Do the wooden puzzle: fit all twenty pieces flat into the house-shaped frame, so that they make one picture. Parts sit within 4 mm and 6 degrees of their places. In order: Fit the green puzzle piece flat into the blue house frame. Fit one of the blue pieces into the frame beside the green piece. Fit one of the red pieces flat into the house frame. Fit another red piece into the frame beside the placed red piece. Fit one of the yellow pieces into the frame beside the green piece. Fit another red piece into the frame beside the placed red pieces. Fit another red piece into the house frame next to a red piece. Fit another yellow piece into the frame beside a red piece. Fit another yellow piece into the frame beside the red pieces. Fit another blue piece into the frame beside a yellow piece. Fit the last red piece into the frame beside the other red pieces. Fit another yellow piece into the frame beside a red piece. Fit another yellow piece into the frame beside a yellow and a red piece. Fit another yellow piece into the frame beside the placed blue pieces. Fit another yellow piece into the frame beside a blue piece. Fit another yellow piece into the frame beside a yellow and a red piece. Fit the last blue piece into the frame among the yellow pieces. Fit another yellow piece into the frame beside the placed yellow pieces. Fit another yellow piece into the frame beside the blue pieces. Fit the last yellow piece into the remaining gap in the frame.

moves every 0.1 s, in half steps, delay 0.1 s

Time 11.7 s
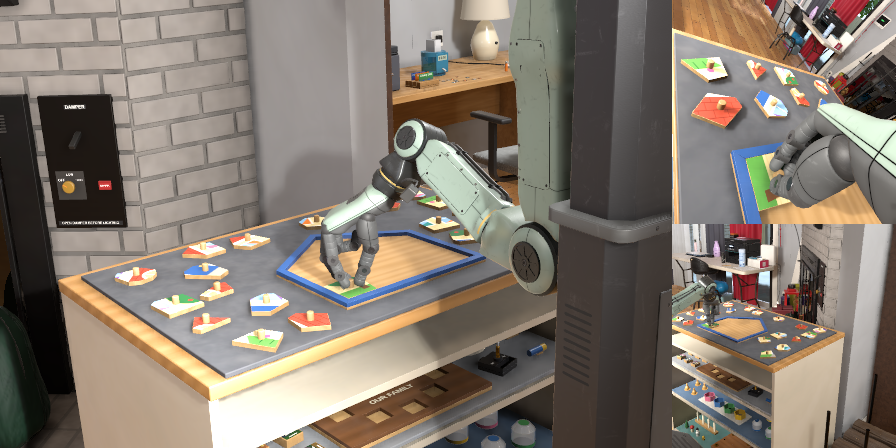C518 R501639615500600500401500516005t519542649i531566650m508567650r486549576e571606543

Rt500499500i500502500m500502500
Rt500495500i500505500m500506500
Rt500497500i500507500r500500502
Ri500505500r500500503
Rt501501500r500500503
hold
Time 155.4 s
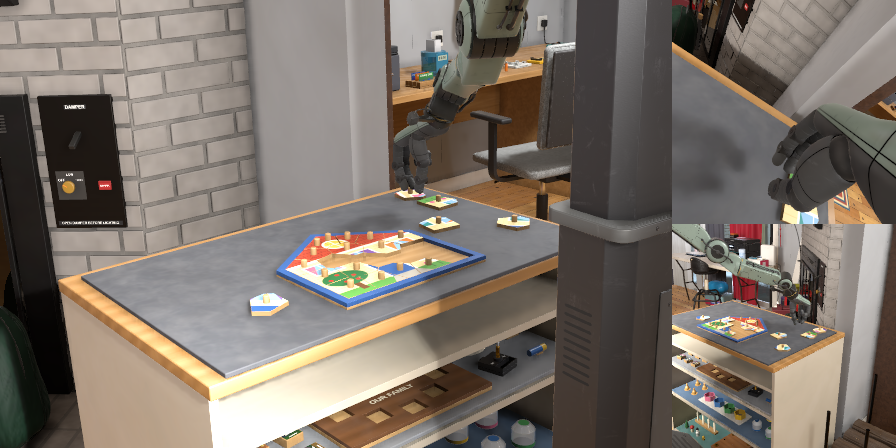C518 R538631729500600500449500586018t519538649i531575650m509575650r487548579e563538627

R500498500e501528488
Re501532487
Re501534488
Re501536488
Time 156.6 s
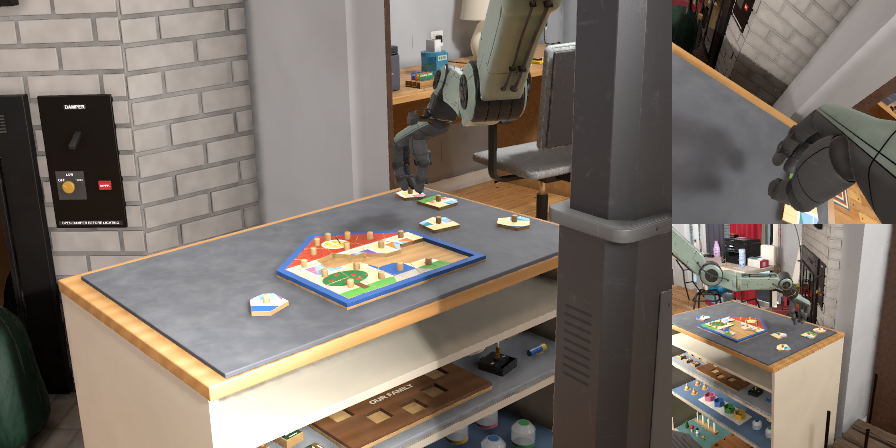C518 R538630729500600500449500586018t519538649i531575650m509575650r487548579e563563620

Re501544497
Re500542500
Re501540502
Re501540502
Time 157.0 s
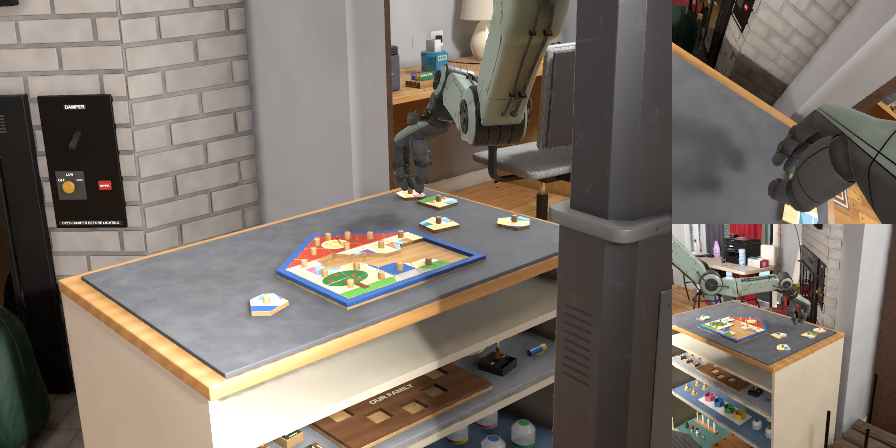C518 R538631729500600500449500586018t519538649i531575650m509575650r487548579e563573619

Re501540502
Re500538504
Re500536504
Re501536506
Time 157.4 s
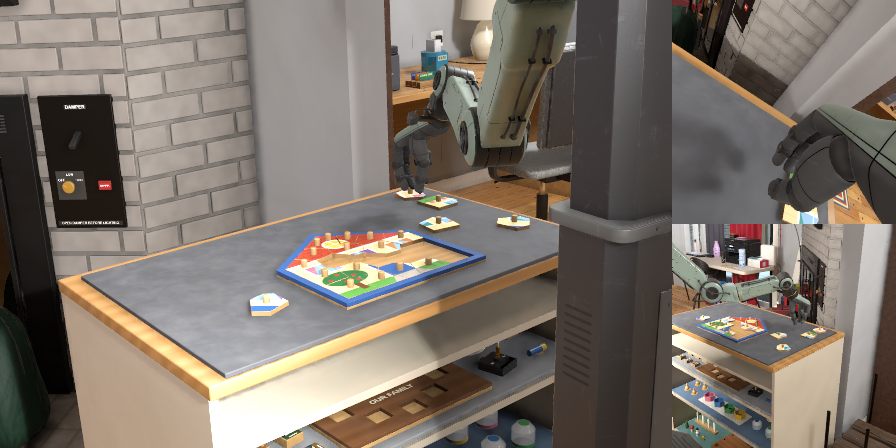C518 R538630729500600500449500586018t519538649i531575650m509575650r487548579e563582620

Re501536506
Re501536506
Re500534509
Re500534509
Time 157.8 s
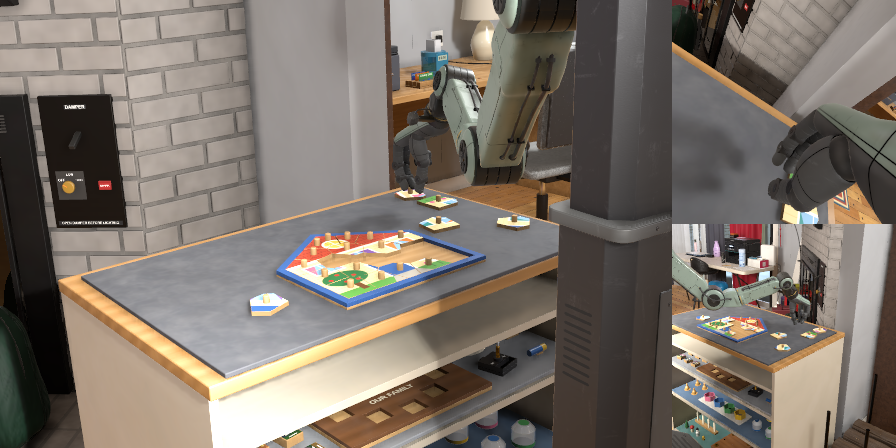C518 R538631729500600500449500586018t519538649i531575650m509575650r487548579e563590621

Re500534509
Re500532509
R500500500e500530509
Re500526509
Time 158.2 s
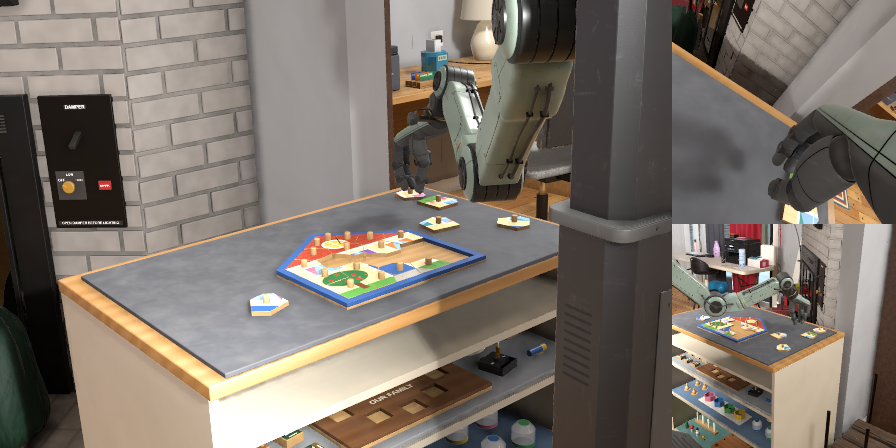C518 R538631729500600500449500586018t519538649i531575650m509575650r487548579e563598623

Re500524509
R500502500e501520506
R500502500e501518506
Re501516506
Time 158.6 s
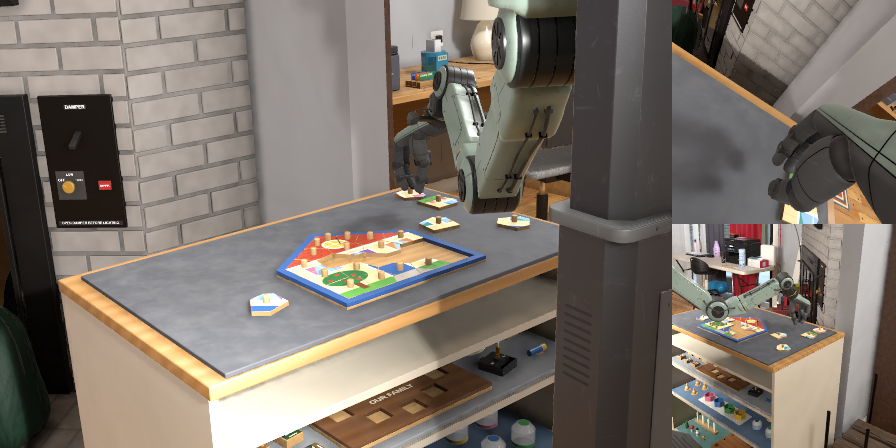C518 R538631729500600500449500586018t519538649i531575650m509575650r487548579e563604625

Re500514504
Re500512504
hold
Re501508502
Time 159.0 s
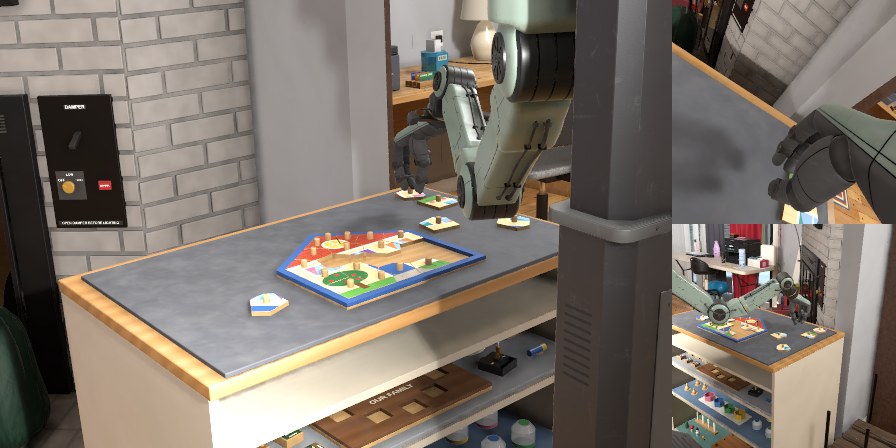C518 R538631729500600500449500586018t519538649i531575650m509575650r487548579e563607626

R500502500
hold
hold
hold
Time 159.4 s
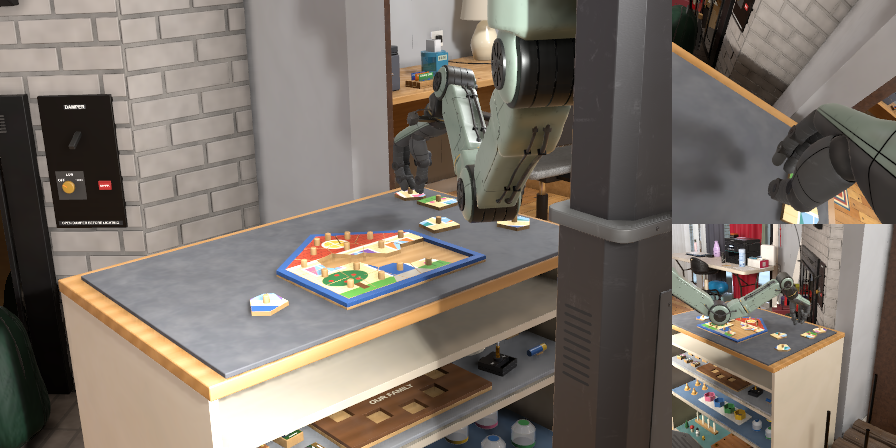C518 R538631729500600500449501586018t519538649i531575650m509575650r487548579e563608627

R501500513501506502500
R501500528501510502500
R501498546500516500500
R501500561502520499500
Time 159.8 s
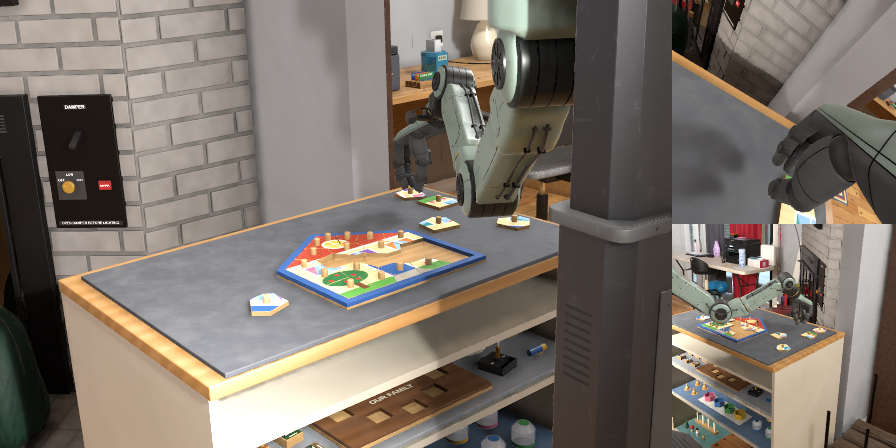C518 R538631733499600500453500589018t519538649i531575650m509575650r487548579e563606628

R500506570502522499500
R499512572502524499500
R501510565502524499500
R502510558502520499500
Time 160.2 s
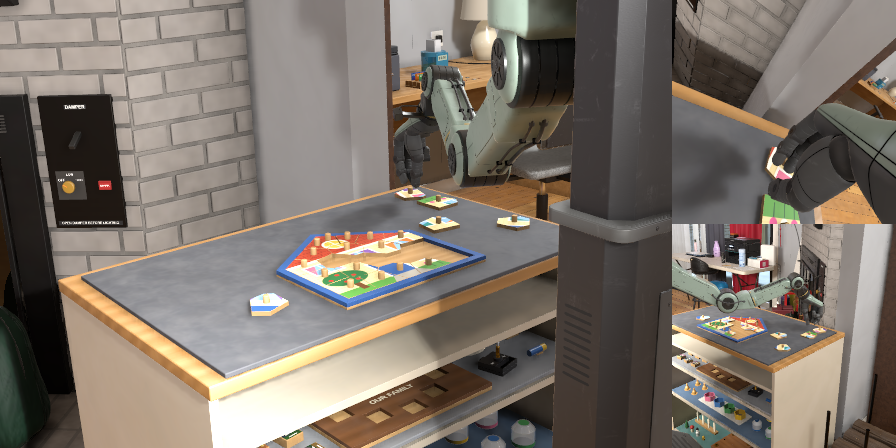C518 R538632748500600499469501595018t519538649i531575650m509575650r487548579e560594636

R500510550503518501500
R500512539503514501500
R499512527502508499500
R499506512504504498500
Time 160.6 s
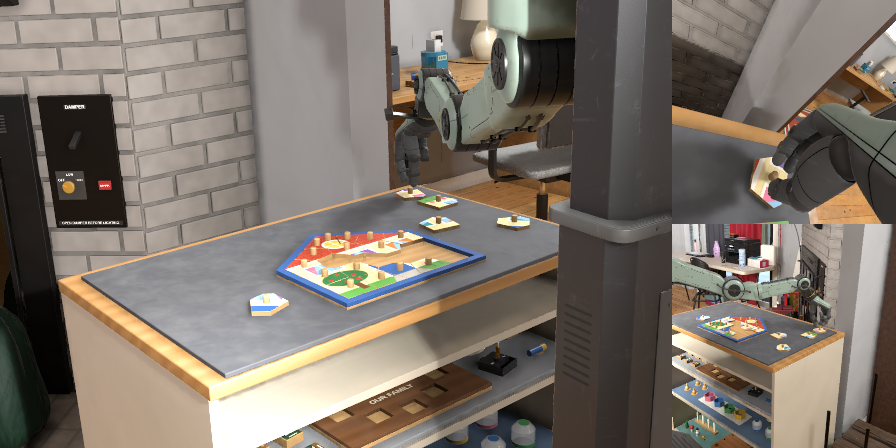C518 R539635758499600499481501598018t519538649i531575650m509575650r487548579e558580644

hold
R500500500
R500500500500500500500
hold
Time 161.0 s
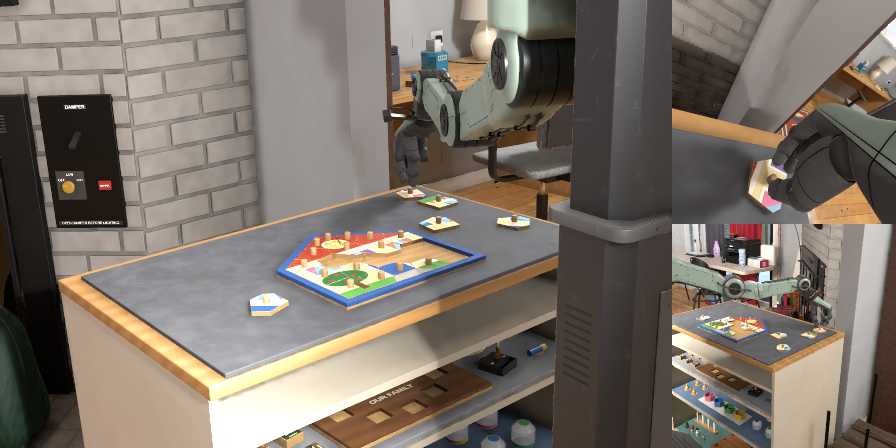C518 R539635759500600500482500598018t519538649i531575650m509575650r487548579e558578644

hold
R500512500
R500524500t500504500i500497500m500497500
R500524500t500507500i500494500m500494500
R500516500i500494500
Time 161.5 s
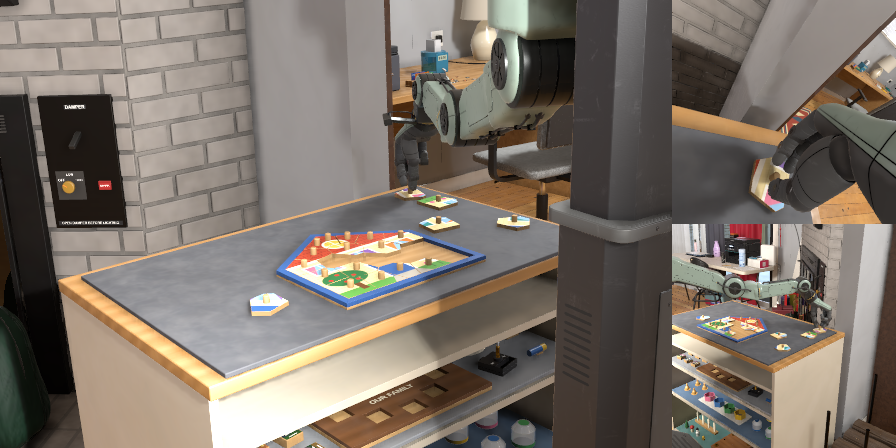C518 R539638759500600500482500598017t519538649i531574650m509575650r487548579e558578644

R500508500t500506499i500493499m500494499
R500504500t500506499i500493499m500494499
Rt500501500i500494500m500494500
Rt500503499i500499500m499499500
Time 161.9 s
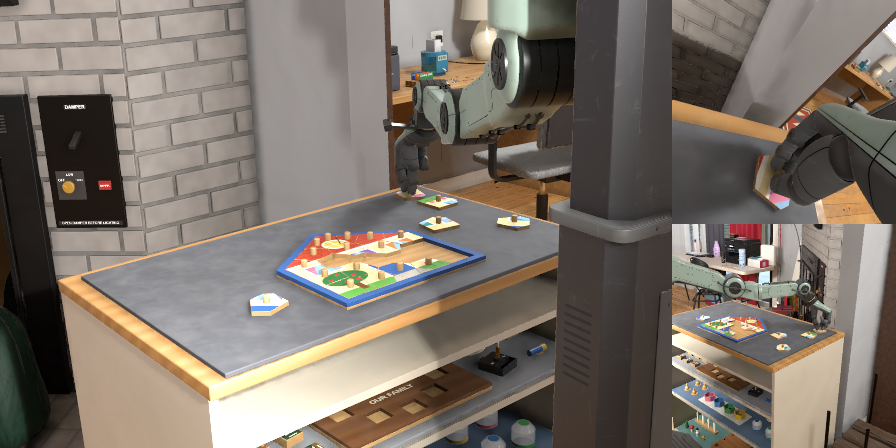C518 R539640759500600500482500598003t519545649i531566650m509568650r487548579e558577645

Ri499501499m499500499r500500498
Rr500500497
R500496500
R500492500
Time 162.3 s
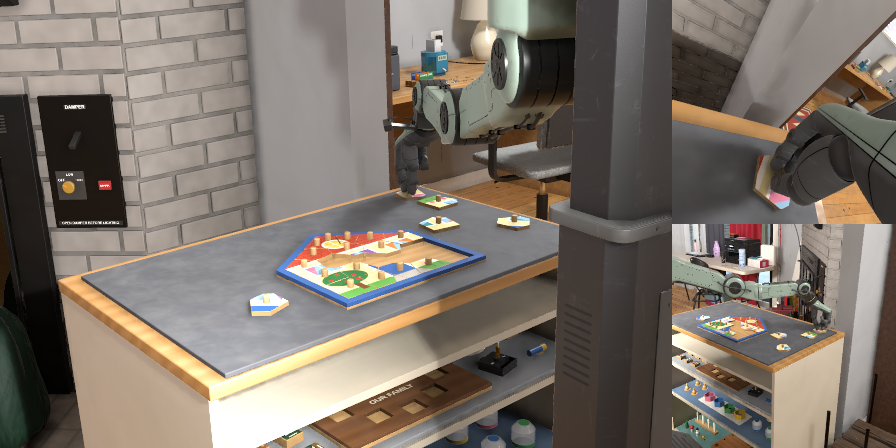C518 R539640759500600500482500598003t519545649i531567650m508568650r487548578e558577645

R500482500
R498476496
R493474485500504500500
R490476472500508500500r500501499
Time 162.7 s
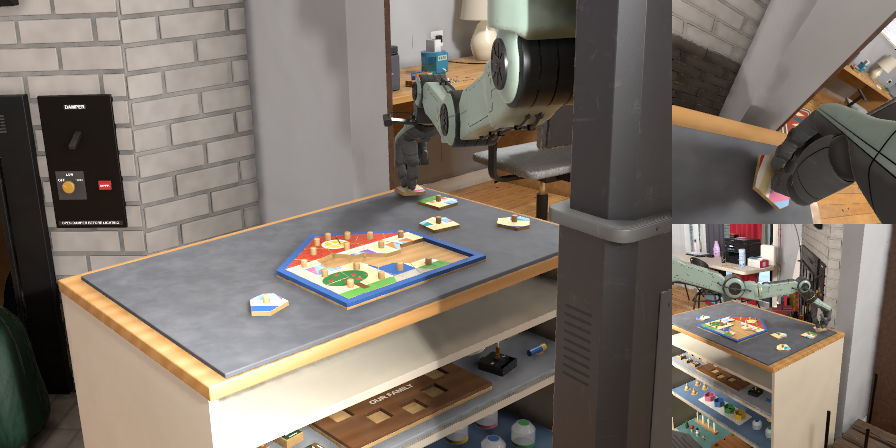C518 R538637759500600500482500598003t519545649i530567650m508568650r487548577e558579644

R485480461500512500500
R482484454498516501500
R479486448497518499500
R474490437499520498500
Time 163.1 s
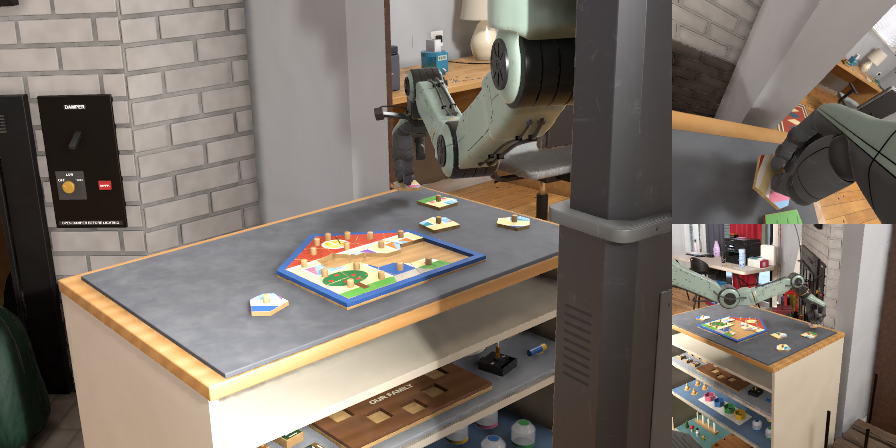C518 R535632751499600501491499600003t519546649i530567650m508568650r487549576e555592637

R470494428499522498500
R466498419498526501500
R464498413498528501500
R462502410497528499500
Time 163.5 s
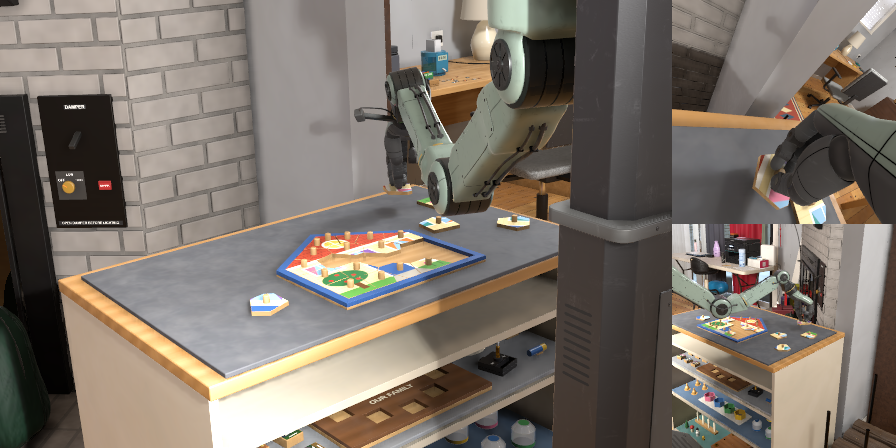C518 R529630735499600501508499600003t519546649i530567650m508568650r487549576e550606626

R461502408497530499500
R463500411497530499500
R466500419497526499500
R473502433497522499500
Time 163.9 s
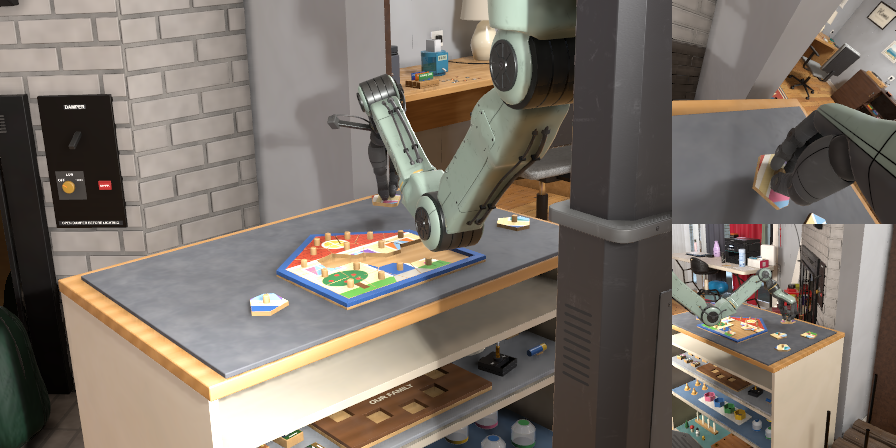C518 R521630715499600502530499595003t519546649i530567650m508568650r487549576e543616614

R482502454497516499500
R489500474497508499500
hold
R499500498
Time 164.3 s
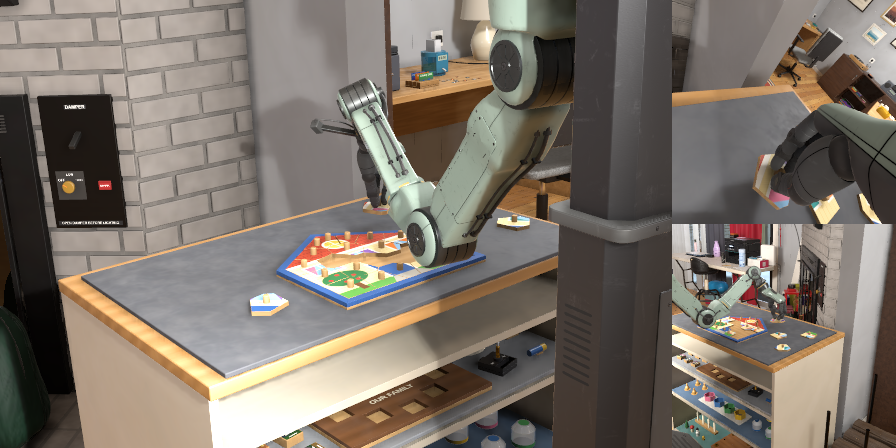C518 R517631704500600501541499591003t519546649i530567650m508568650r487549576e540620608

R500500500
R500500500498500501500
hold
hold
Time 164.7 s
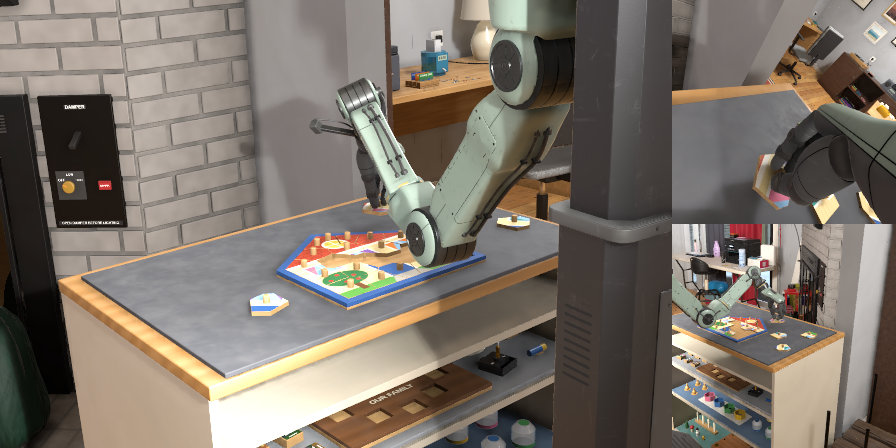C518 R517631704500600500541500591003t519546649i530567650m508568650r487549576e540619609

hold
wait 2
R500502500e502492495
Re503488492
Re503486492
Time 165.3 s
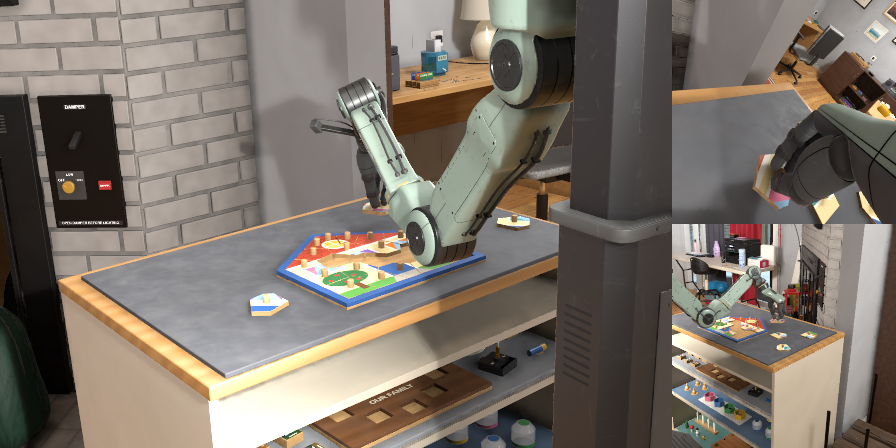C518 R517631704500600500541500591003t519546649i530567650m508568650r487549576e540619609

Re502486490
Re502484490
Re504482489
Re503478488
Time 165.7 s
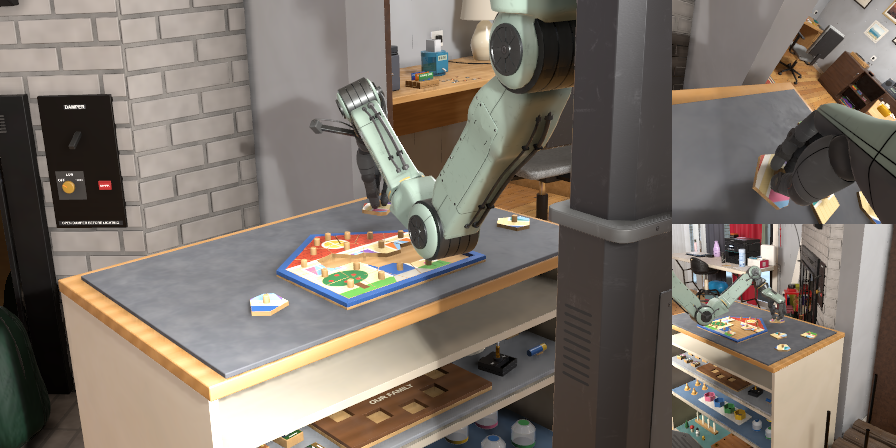C518 R517631704500600500541500591003t519546649i530567650m508568650r487549576e541615607

Re505476487
Re505474487
Re505472487
Re505470487
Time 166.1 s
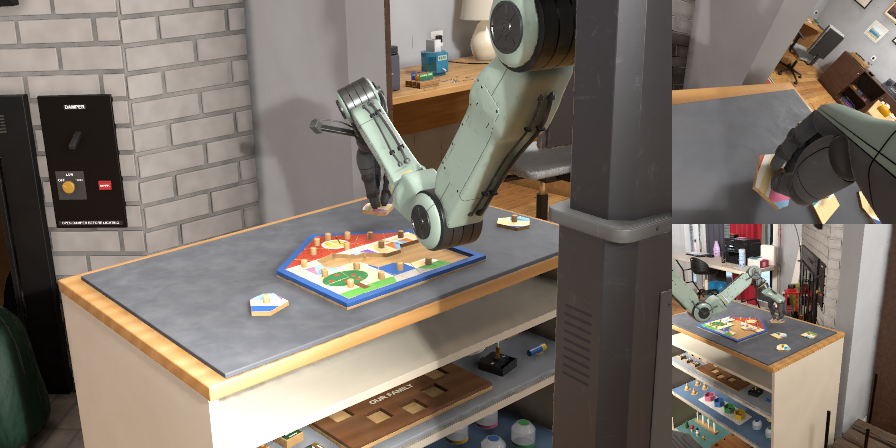C518 R517631704500600500541500591003t519546649i530567650m508568650r487549576e542610604

Re505470487
Re505468487
Re505468487
Re504468489
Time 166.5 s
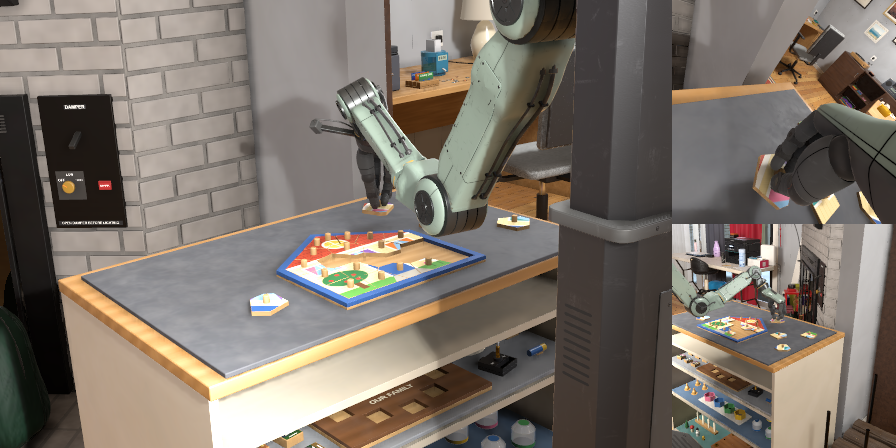C518 R517631704500600500541500591003t519546649i530567650m508568650r487549576e543603602

Re504468489
Re504466489
Re504464489
Re502464490
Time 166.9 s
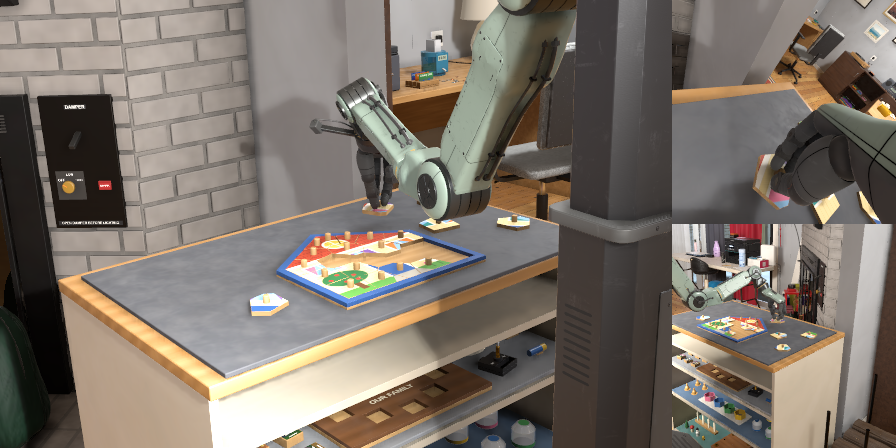C518 R517631704500600500541500591003t519546649i530567650m508568650r487549576e544595599

Re503464492
Re503464492
Re501464493
Re502464495
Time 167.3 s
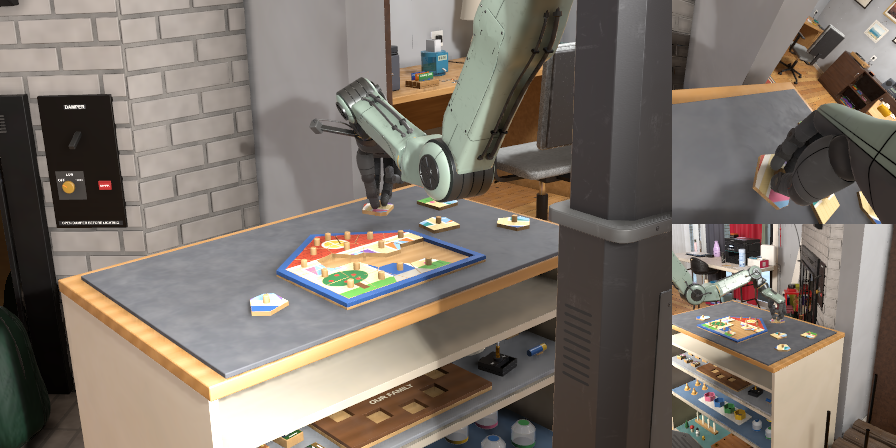C518 R517631704500600500541500591003t519546649i530567650m508568650r487549576e545587598

Re500462496
Re500462496
Re501462497
Re501466497
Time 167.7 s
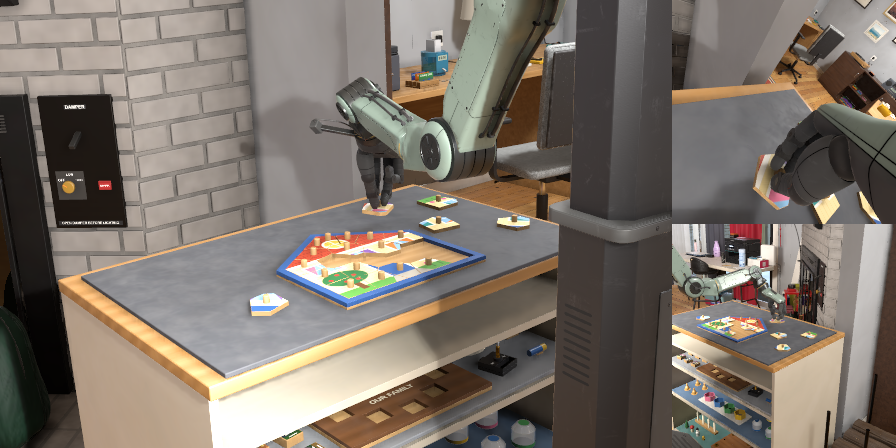C518 R517631704500600500541500591003t519546649i530567650m508568650r487549576e545579597

R500498500e499472498
Re499478498
Re499482498
Re499486498
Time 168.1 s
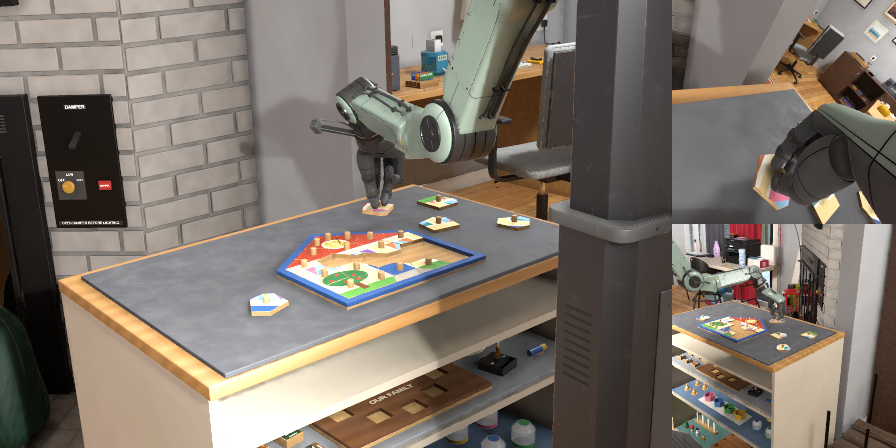C518 R517631704500600500541500591003t519546649i530567650m508568650r487549576e545572597

hold
Re500492500
hold
hold
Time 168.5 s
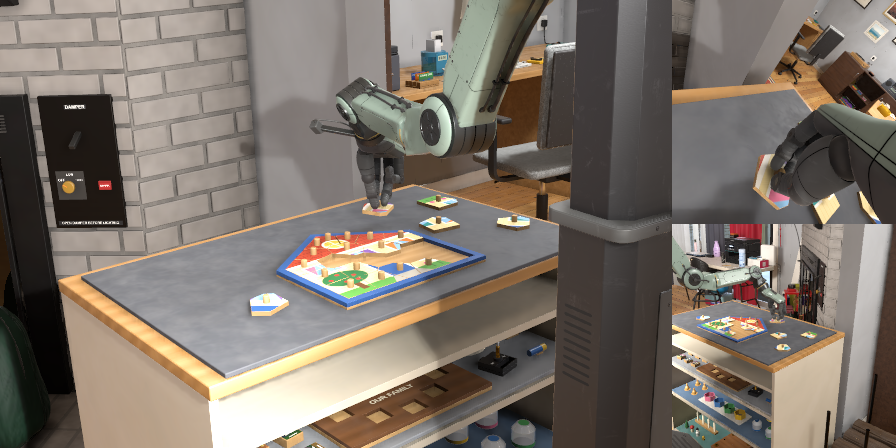C518 R517631704500600500541500591003t519546649i530567650m508568650r487549576e545570597

hold
hold
R493496484502506499500
R486496464501512497500
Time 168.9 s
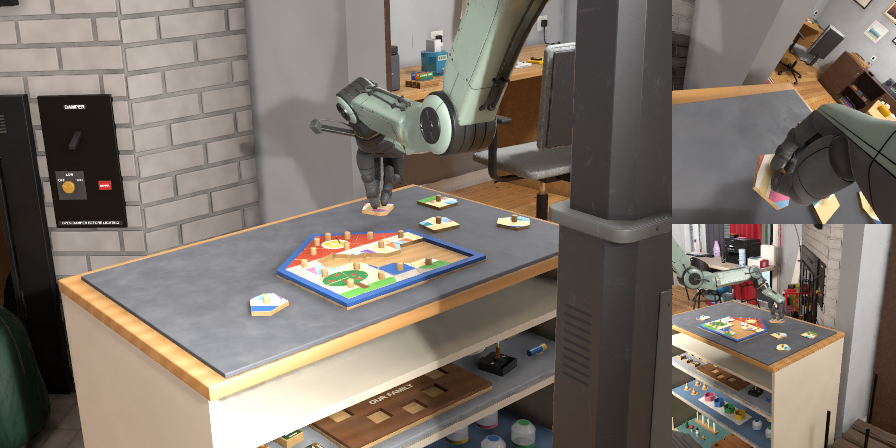C518 R517631704500600500542500591003t519546649i530567650m508568650r487549576e545569597

R478498446499516498500
R472498432500522500500
R465500417500526500500
R463500411500528500500
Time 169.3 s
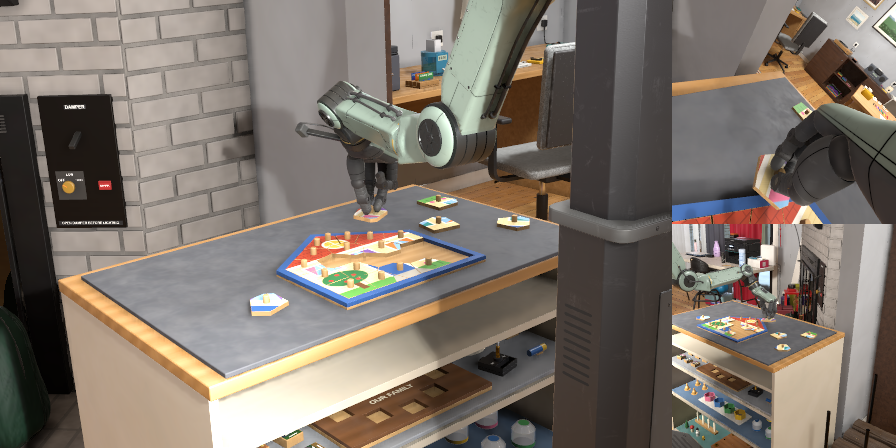C518 R511630691500600501555499584003t519546649i530567650m508568650r487549576e544572590

R464500409497530499500
R463500407497530499500
R461500408498530501500
R462502410498528501500
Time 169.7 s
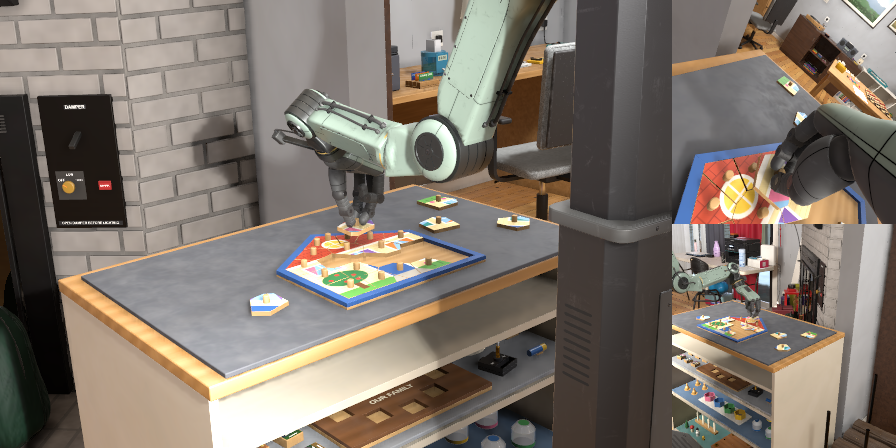C518 R503630670500600501572499569003t519546649i530567650m508568650r487549576e541575581

R466504419497526499500
R471506430497522499500
R477512449498516501500
R485520465496512502500
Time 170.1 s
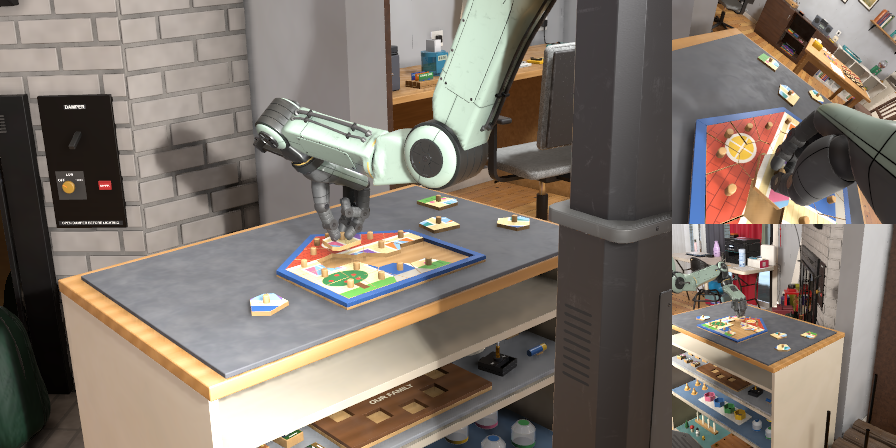C518 R497631653500600502583499555003t519546649i530567650m508568650r487549576e538576576

R491522480496508500500
R495518489
R498512495
hold
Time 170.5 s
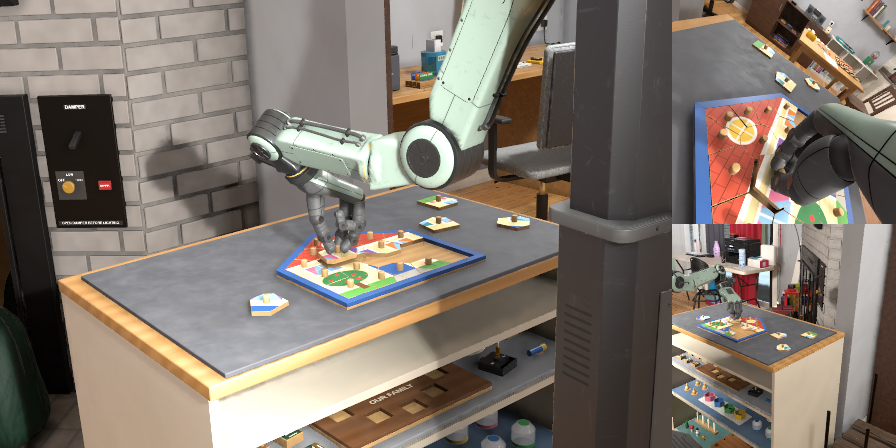C518 R495636649501600500586499551003t519546649i530567650m508568650r487549576e537575575

hold
hold
R498502501500498500500
R498506501500494500500
R497508499
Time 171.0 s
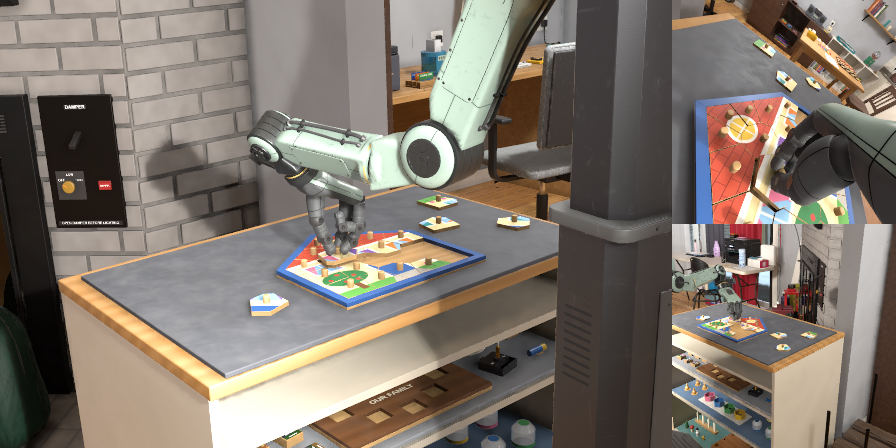C518 R495636649500600500586500552003t519546649i530567650m508568650r487549576e537575575

R499508498
R497508499
R497506499
R498504501
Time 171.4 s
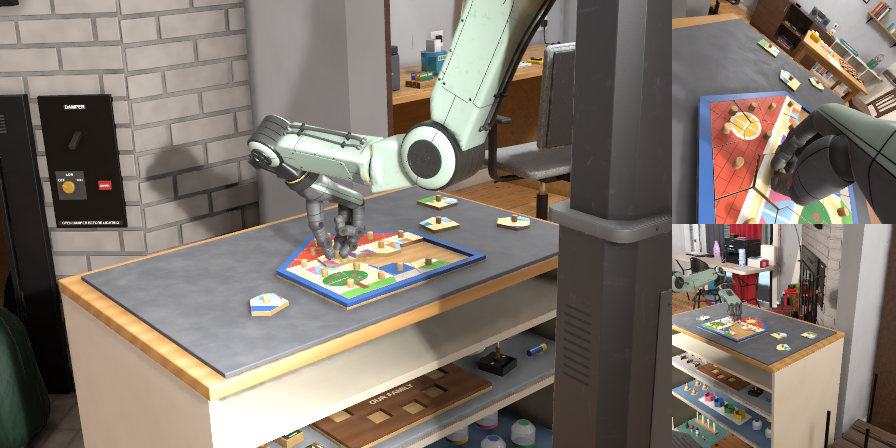C518 R494638649501600500585500553003t519546649i530567650m508568650r487549576e537576575

R498504501
hold
hold
Rt500501500
Ri500499500m500499500
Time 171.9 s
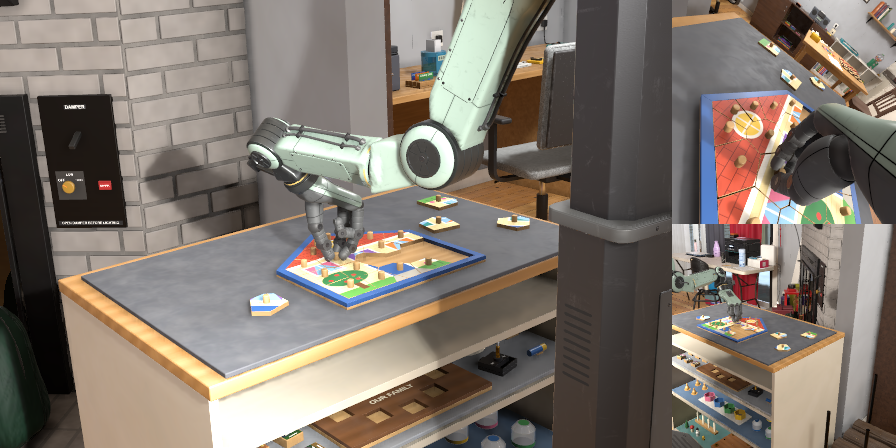C518 R494639649500600500585500553003t519546649i531568650m508569650r487549576e537575575

Rt500499500i500501500m500501500
hold
Rt500499500i500501500m500501500
Rt500498500i500501500m500501500
Rt500496500i500503500m500504500
Rt500496500i500505500m500505500
hold
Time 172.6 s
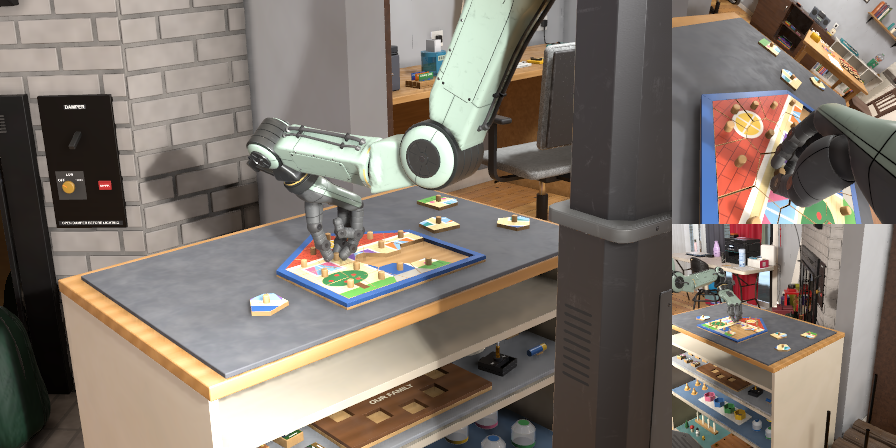C518 R494639649500600500585500553008t519543649i531570650m508571650r487549576e537575575

Rt500498500i500502500m500501500r500500502
R500498500m500499500r500499503
R500494500i500499500r500499503
R502488499
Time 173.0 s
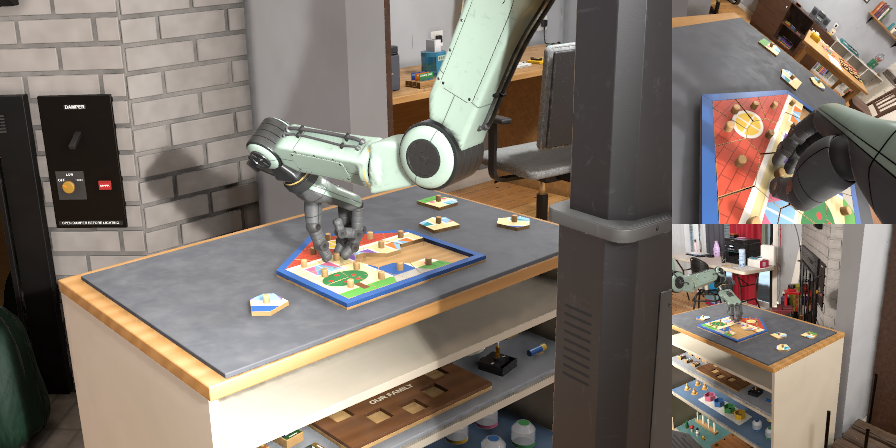C518 R494639649500600500585500553015t519540649i531574650m508574650r487549577e537575575

R502478499r500500501
R499472498t500498500i500502500m500501500r500500501
R491474489500494500500t500497500m500502500
R482480475500488500500
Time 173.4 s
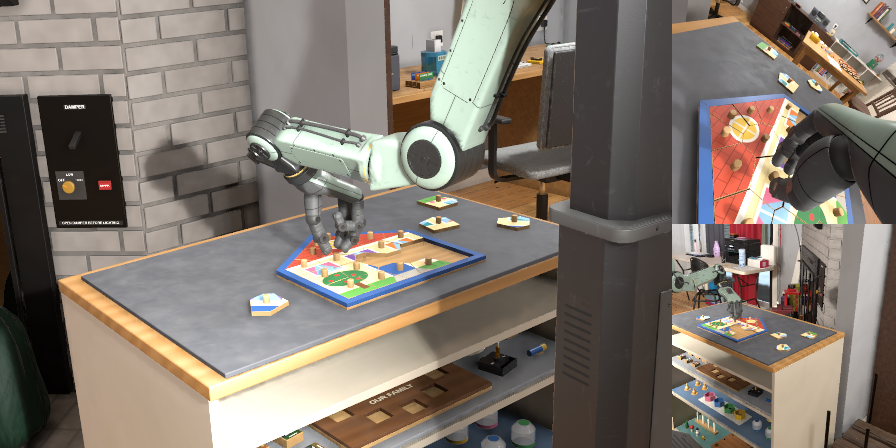C518 R494634649500600500584500553015t519540649i531573650m508574650r487548579e537576575

R472486458500484500500
R462490445500478500500
R456494434500472500500
R453498429500470500500
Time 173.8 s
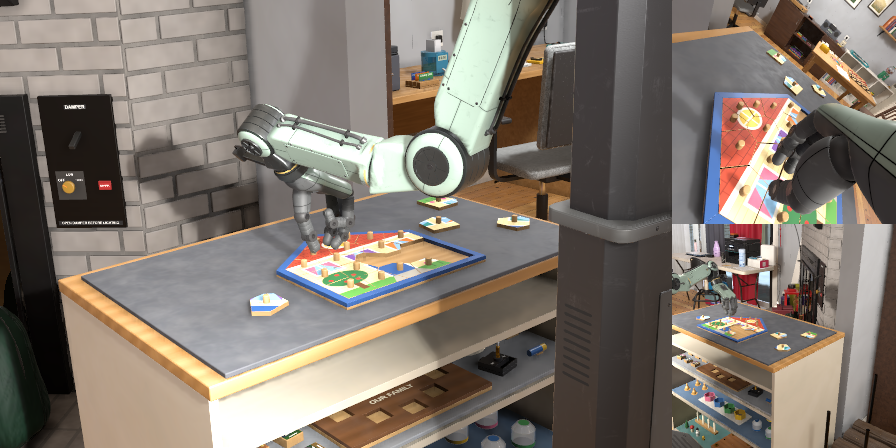C518 R488631640500600500577500564019t519537649i531575650m508575650r487548580e538577569

R451500425500470500500
R450500426498470501500
R450508428498470501500
R450514428498470501500
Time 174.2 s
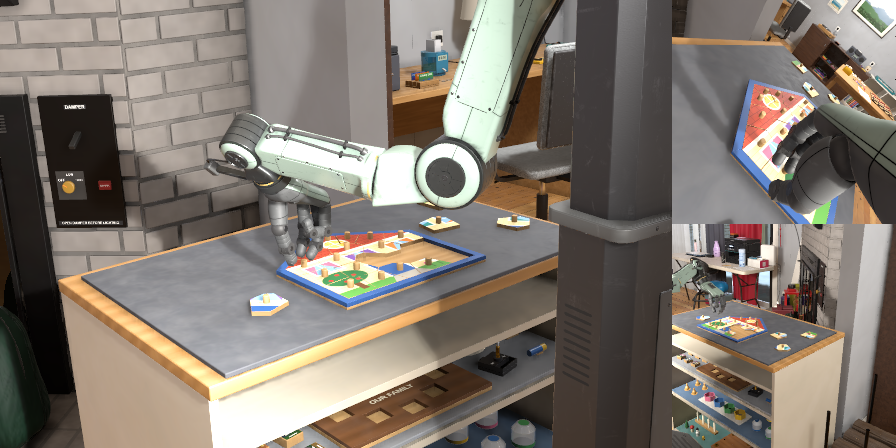C518 R477631624501600501560499580019t519537649i531575650m508575650r487548580e541579562

R455514433498472501500
R461512441498476501500
R470514457498482501500
R481514471498488501500
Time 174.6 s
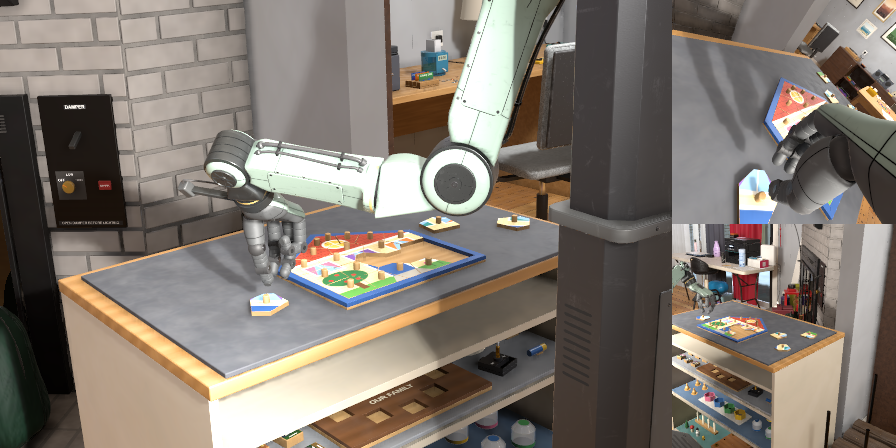C518 R467633609501600501542499591019t519537649i531575650m508575650r487548580e541580557

R490508487
hold
R500500500
hold
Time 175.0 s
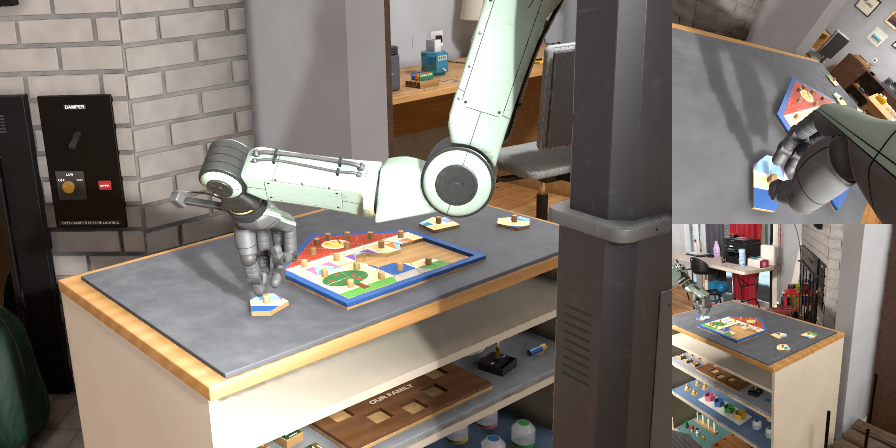C518 R464635605501600500537500593019t519537649i531575650m508575650r487548580e541580556

R500502500
R500512500
R501522502501498502500t501502500i500498500m500498500
R501522502t501505500i500495500m500494500
R502516499i500495500
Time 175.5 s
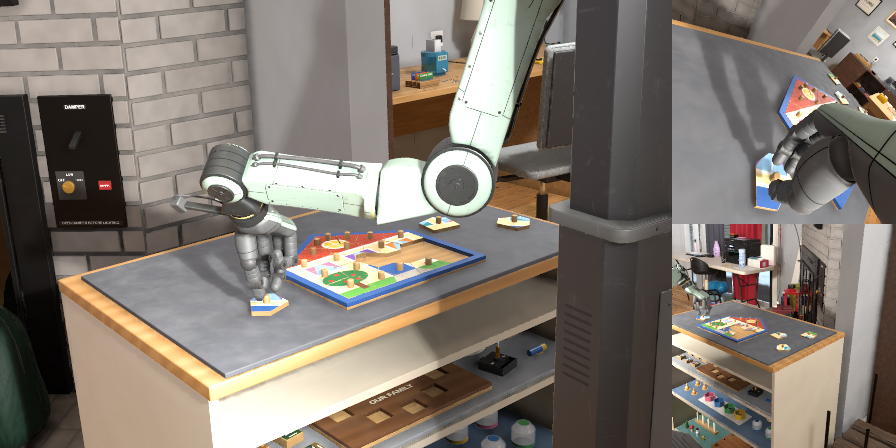C518 R464638605500600500537500593018t519537649i531575650m508575650r487548580e541580556

R500508500t500504500i500494500m500494500
R500504500t500504500i500494500m500494500
Rt500504500i500494500m500494500
Rt500504500i500494499m500494499
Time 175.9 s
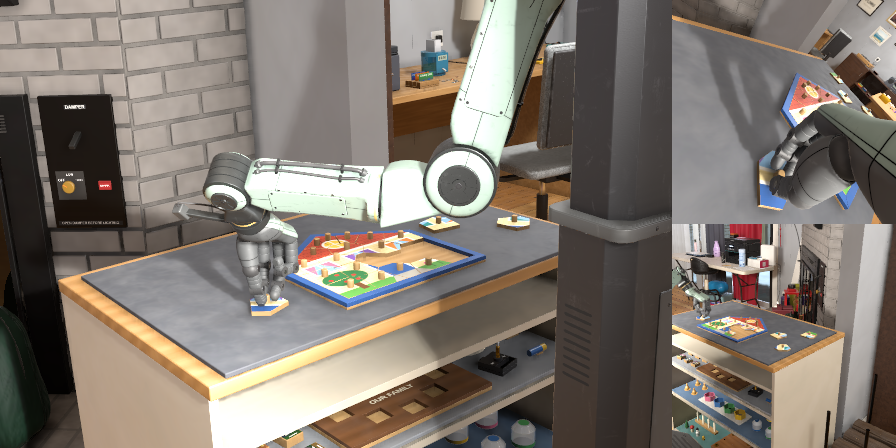C518 R465640605500600500536500593006t520543649i531568650m508568650r487548580e542580556

Rt500502499i500499499m500499499r500500499
R500500500r500500498
R500496500r500500497
R500490500
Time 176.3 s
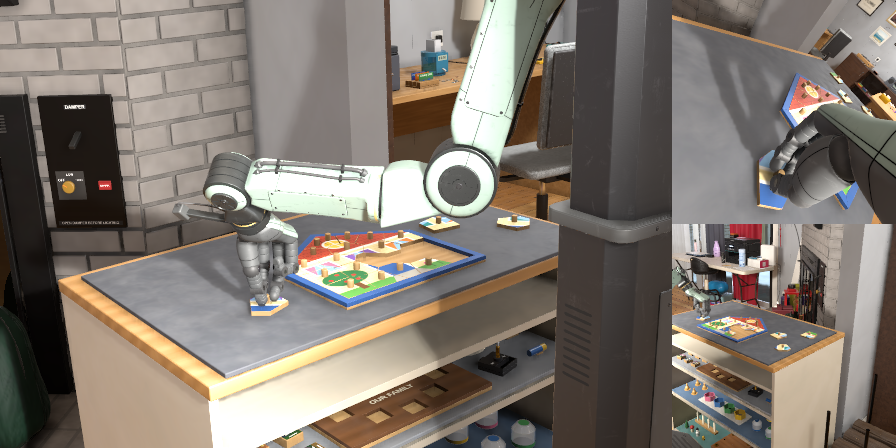C518 R465640605500600500536500593003t520544648i531565650m508566650r487548578e542580556

R500482500
R503476501
R511474510500496500500r500501499
R522474521500490500500
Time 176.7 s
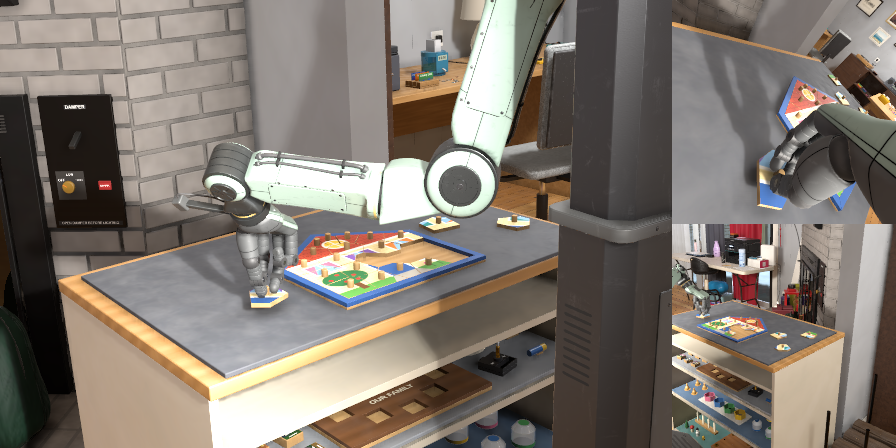C518 R465636605500600500536500593003t520544648i531565650m508566650r487548577e542580556

R540476535500484500500
R553480546500478500500
R562488556500474500500
R568494559502472499500
